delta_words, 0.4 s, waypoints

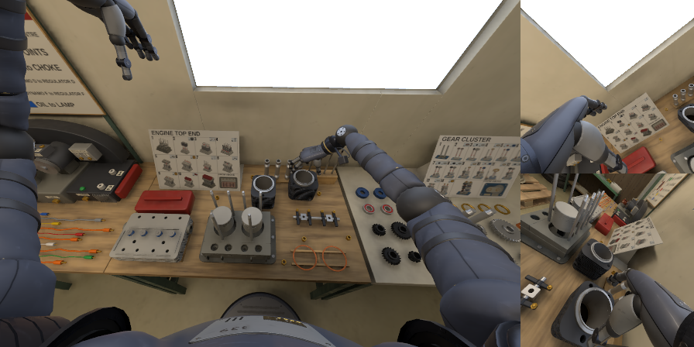R 197 572 499, -1 100 1, -99 -1 12, 96, tips 15 -12 123, 23 106 124, 6 106 125, -10 40 66, -22 39 59. L -259 130 426, 0 100 0, -3 0 -100, 96, tips 15 12 123, 21 -106 124, 4 -106 125, -13 -107 122, -28 -104 102. Base. Head 2 49. Camera 740, 0 76 65, 100 0 0

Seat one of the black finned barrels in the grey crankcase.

R right 1 down 37 away 1t500500500i500500500r500500500l500500500 L right 0
